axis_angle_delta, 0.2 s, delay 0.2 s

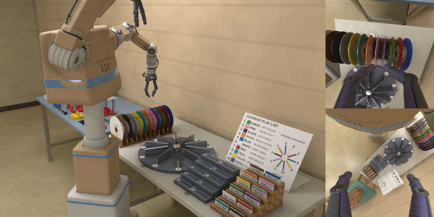R 237 57 790, 14 0 -99, 0 100 0, 126, tips 0 -74 146, 0 74 147. L 139 661 283, -3 -4 -100, 58 81 -5, 18, tips 0 17 146, 0 -17 146. Base. Camera 607 -1421 880, -17 93 -31, 98 18 -1

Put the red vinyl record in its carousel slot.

right position: -0.1 0.0 0.0
left position: 0.0 0.0 0.0; gripper: 1.8; thumb: 0.0 0.1 -0.1; index: 0.0 0.0 0.0
base: -2.0 4.7 -4.4
